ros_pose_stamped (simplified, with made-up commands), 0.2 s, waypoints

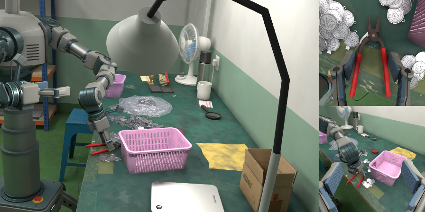R 350 -389 321, 53 85 -7, 85 -52 10, 96. L 441 -126 20, 28 19 -94, 57 -82 0, 59. Camera 743 -1321 643, -9 94 -34, 99 12 8
right_pose: {position: {x: 0.3501, y: -0.3888, z: 0.3209}, orientation: {x: -0.620, y: -0.387, z: -0.613, w: 0.300}}
right_gripper: {position: 0.0960}
left_pose: {position: {x: 0.4410, y: -0.1260, z: 0.0199}, orientation: {x: -0.940, y: -0.293, z: -0.164, w: 0.052}}
left_gripper: {position: 0.0590}

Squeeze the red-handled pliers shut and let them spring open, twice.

right_pose: {position: {x: 0.3499, y: -0.3884, z: 0.3210}, orientation: {x: -0.620, y: -0.387, z: -0.613, w: 0.300}}
left_pose: {position: {x: 0.4415, y: -0.1251, z: 0.0177}, orientation: {x: -0.942, y: -0.289, z: -0.164, w: 0.054}}
left_gripper: {position: 0.0680}
